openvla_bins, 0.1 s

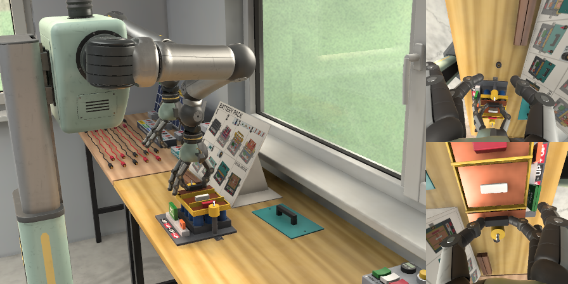R -57 138 1744, 4 96 29, -92 14 -36, 39, tips 0 -30 144, 23 78 145, 0 27 146, -23 77 145. L -136 1 1891, 5 96 29, 92 -15 35, 49, tips 0 34 145, 23 -100 131, 0 -32 147, -23 -102 129. Base. Camera 754, -4 -95 -29

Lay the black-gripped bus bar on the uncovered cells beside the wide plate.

128 131 129 128 128 128 49 128 128 128 128 128 128 128 128 128 128 128 128 128 128 128 128 128 128 99 128 128 128 128 128 128 128 128 128 128 128 128 128 128 128
